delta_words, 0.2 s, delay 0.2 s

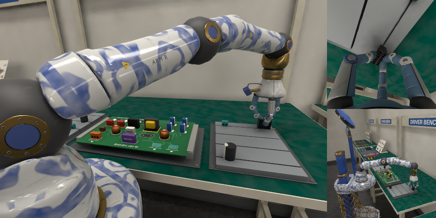R 353 252 564, 0 100 0, 27 0 96, 10, tips 0 -20 145, 5 8 142, -5 8 142. Base. Camera 299, -1 33 94, 100 4 0

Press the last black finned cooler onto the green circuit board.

R up 4 open 20t500533479i471479469m530478469 B500500500
